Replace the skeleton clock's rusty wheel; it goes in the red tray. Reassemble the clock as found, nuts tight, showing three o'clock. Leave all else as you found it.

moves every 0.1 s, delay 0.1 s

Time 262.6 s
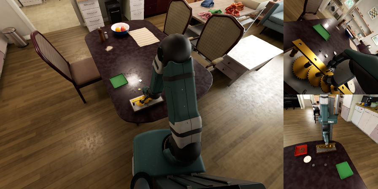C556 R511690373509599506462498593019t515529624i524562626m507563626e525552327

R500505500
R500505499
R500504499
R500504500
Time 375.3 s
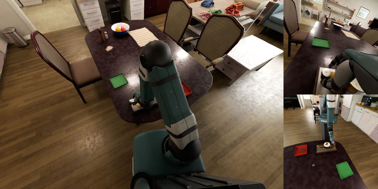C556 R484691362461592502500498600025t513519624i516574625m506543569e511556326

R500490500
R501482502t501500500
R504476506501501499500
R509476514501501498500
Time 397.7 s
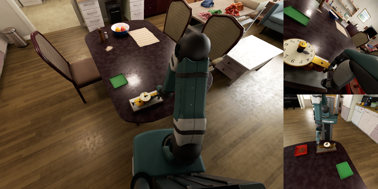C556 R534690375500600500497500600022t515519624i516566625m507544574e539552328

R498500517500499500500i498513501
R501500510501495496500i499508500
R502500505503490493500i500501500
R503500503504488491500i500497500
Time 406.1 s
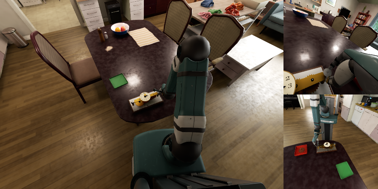C556 R538691384468593520547497588009t508531623i516564625m506545563e543557333

hold
Rt517521493
hold
hold
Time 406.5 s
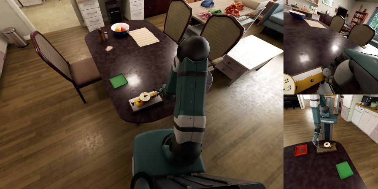C556 R538691384467592521549498587008t509532623i516564625m506545563e543557333

hold
hold
hold
Rt516521493
R500500500
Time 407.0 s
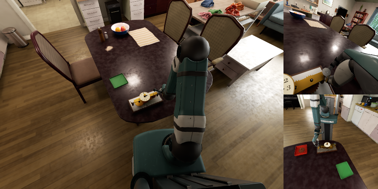C556 R538691384467592521549498587008t511532623i516564625m506545563e543557333

hold
hold
Rt508516494i503482494
Rt497515494i503483494
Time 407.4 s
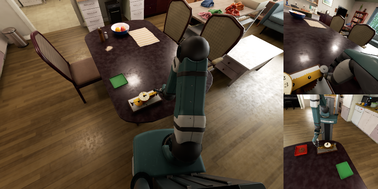C556 R538691383467592521549498587000t520539622i516557623m506545563e543557333

hold
Rt495507498i501496499
R500500500500500500500t495502499i500500501m500499501
Rt495497500i499504502m500499503
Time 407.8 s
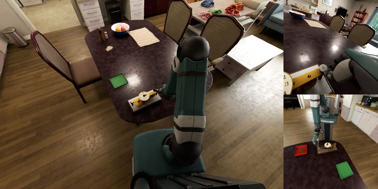C556 R538691383467592521549498587000t521542621i517550622m506545563e543557333

Rt495497500i499504501m500499504
Rt496499500i499502500m500499504
Rt499502500i500499500
Rt499500500i500501500m500500502
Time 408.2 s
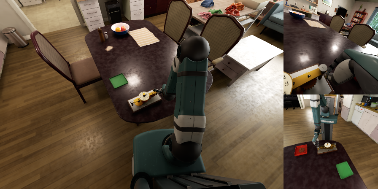C556 R538691383467592521549498587000t517539622i517554623m506544566e543557333

R501499501t499491502i499509502m500500502
R501499502t499481502i498519502m500498504
Rt499480502i498521502m500498504
Rm500499503
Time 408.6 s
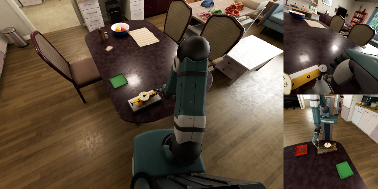C556 R538691384467592521549498587012t516528624i515567626m506542571e543557333

Ri500506500
Rm500502502
Ri500499500
R501494500
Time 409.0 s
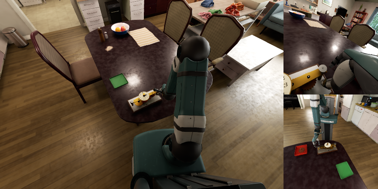C556 R538691384467592521549498587027t515519624i515577626m506543573e543557333

R501484500
R500482499t500501500
hold
R500498501
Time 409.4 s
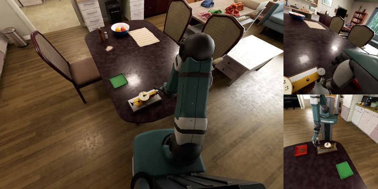C556 R538685384467592521549497587026t515519624i515576626m506544574e543553330

Ri500499499
R500500500
Rt500499500i501501500m500500501
Rt500493502i501509502m499501512
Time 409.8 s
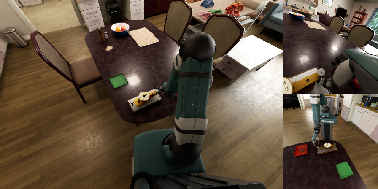C556 R538685384467592521549498587026t515519624i515575625m506544574e543552329

Rt500482502i503519502m498513534
Rt500474499i507525499m499544547
Rt500477497i506520497m499557537
Rt500485497i506512497m502543517
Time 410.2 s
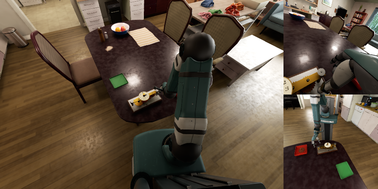C556 R538685384467592521549498587070t515498625i520598626m504569618e543552329

Rm502525502
Rm501511499
hold
R499497500500499499500t500512501i500485501m500489499
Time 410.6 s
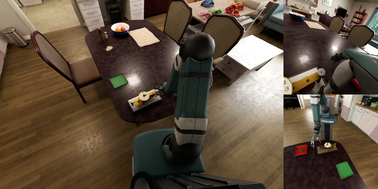C556 R538685384467592521549498587096t515488623i524606624m506605626e543552329

R498493499500497498500m500489500
R495490498500495496500t500515501i500487500m500488500
R493490498500492494500t500512500i500489500m500488500
R491491497500490493500t500513500i500488500m500488500
